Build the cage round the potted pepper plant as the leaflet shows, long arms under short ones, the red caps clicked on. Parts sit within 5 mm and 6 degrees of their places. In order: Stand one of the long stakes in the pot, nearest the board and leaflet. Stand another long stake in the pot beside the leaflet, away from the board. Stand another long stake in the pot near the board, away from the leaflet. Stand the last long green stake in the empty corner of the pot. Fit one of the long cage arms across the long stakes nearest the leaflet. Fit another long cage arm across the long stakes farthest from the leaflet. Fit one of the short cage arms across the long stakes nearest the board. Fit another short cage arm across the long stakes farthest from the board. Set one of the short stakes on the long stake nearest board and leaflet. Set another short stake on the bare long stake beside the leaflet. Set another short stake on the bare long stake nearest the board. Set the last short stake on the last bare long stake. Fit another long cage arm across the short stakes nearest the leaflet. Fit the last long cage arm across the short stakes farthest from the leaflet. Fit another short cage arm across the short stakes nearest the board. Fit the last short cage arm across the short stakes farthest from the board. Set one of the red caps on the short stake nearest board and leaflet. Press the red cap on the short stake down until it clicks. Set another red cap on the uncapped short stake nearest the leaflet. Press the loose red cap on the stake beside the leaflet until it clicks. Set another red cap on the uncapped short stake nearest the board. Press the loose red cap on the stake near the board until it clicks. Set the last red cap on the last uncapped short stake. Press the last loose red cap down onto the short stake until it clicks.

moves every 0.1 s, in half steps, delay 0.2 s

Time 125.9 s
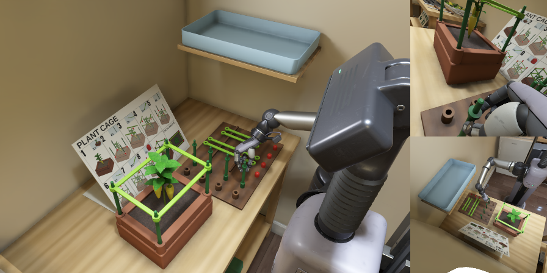C541 R536699438502588453400500496001t512529604i513548605m505537560r492534553e616640422

Rr500499500
Rr500499500
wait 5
R499476498
R497454497
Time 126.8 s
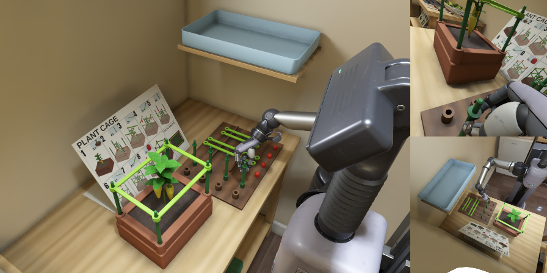C541 R536699438502588453400500496000t512529604i514548606m505537558r492531552e616640422

R488432492
R475424482
R449420466
R427418451
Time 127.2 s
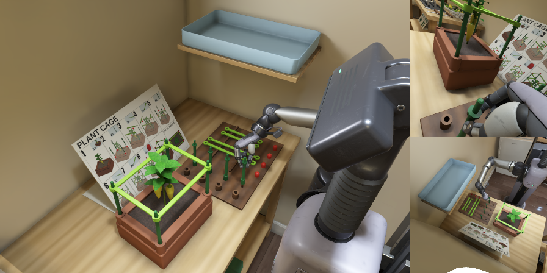C541 R535690437502588453400500496000t512529604i514548606m505537558r492531552e617640421

R407420442
R395420441
R390418447
R391414457
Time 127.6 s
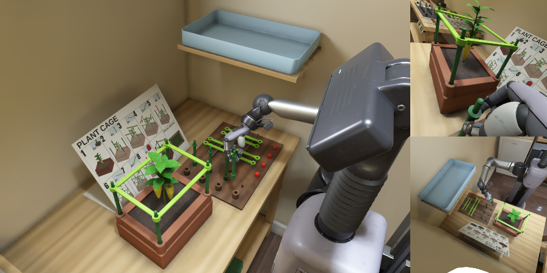C541 R523678430503588453400501495000t512529604i514548606m505537558r492531552e614639423

R395406475
R401398493
R408390510e402468525
R412388522e397468519
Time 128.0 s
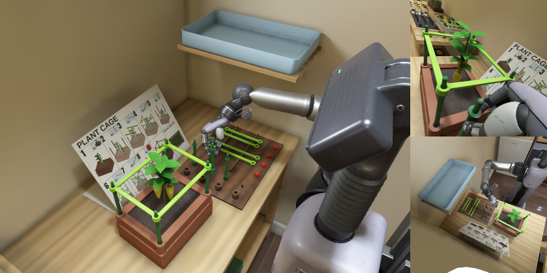C541 R505664424503588453400501495000t512529604i514548606m505537558r492531552e601636430

R411390526
R406396527
R398404526
R394416522501500502500
